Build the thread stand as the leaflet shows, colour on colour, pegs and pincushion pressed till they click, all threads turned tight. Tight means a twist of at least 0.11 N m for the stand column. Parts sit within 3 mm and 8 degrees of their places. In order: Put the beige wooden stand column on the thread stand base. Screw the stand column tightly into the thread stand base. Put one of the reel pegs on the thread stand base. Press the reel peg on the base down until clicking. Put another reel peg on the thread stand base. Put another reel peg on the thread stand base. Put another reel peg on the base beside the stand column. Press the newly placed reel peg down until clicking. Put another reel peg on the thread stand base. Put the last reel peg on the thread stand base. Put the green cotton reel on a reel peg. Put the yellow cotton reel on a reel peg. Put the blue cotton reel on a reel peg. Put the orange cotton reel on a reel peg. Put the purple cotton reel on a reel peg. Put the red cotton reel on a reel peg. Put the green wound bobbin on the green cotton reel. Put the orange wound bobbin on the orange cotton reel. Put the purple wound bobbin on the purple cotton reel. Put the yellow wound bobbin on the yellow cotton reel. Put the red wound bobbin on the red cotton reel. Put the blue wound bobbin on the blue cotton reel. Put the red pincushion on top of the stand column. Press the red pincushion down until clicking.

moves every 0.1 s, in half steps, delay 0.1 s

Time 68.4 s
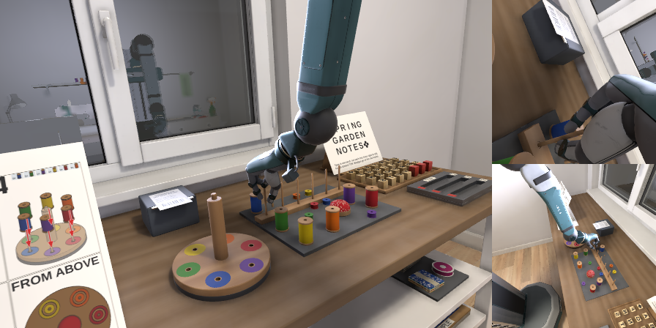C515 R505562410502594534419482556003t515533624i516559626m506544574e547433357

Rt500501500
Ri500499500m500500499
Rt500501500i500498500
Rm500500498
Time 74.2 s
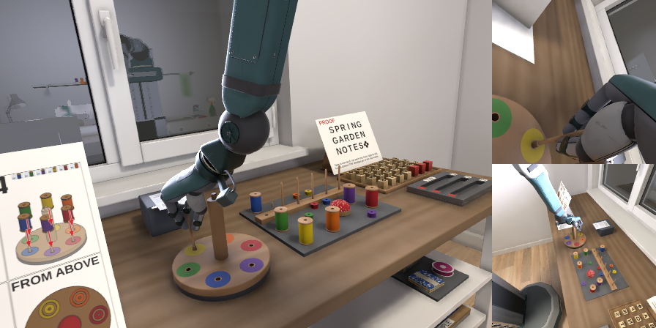C515 R467560376496594535403488521000t515535625i517556625m506544571e528432336

Rt500498500m500500503
hold
Rm499500503
Rm499500503
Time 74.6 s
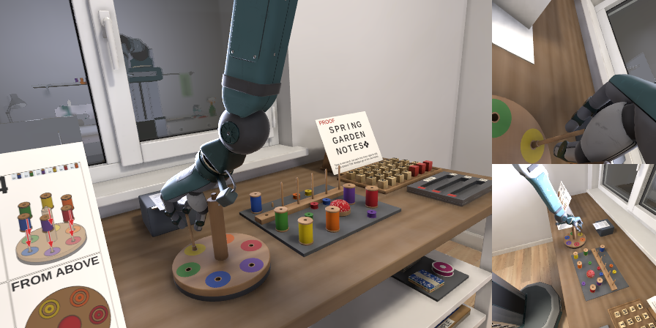C515 R467560376496594535403488521008t515530625i516563626m507544573e528432336

R502506500496504502500m500500504
R502506500488512503500
R502508500484516505500m500499502
R502508498482518505500
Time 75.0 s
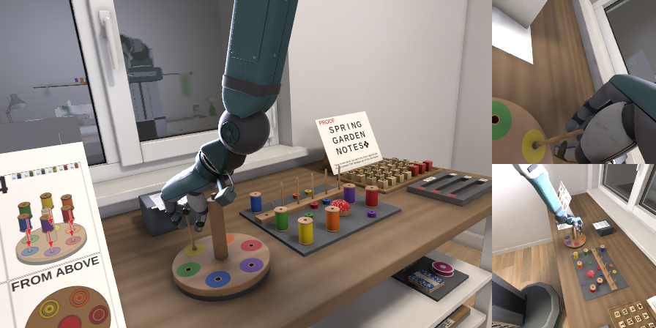C515 R467560376496595532404487525008t515530625i516563626m506544575e528432336

R502510498482518505500
R502512498482520505500
R502512498480520505500
R502514498482520503500
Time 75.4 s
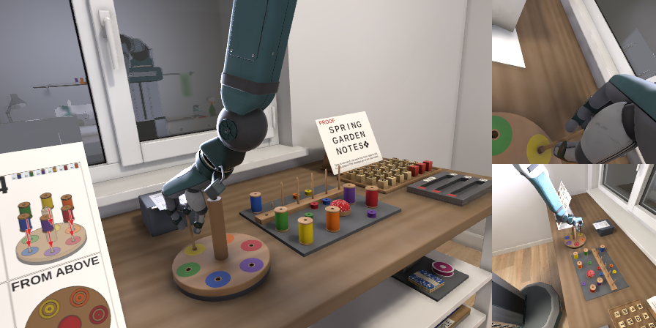C515 R467560375495598520409487539007t515530625i516563626m506543574e528432337

R502518500486514503500
R500518500492508502500
R500514500
R500514500
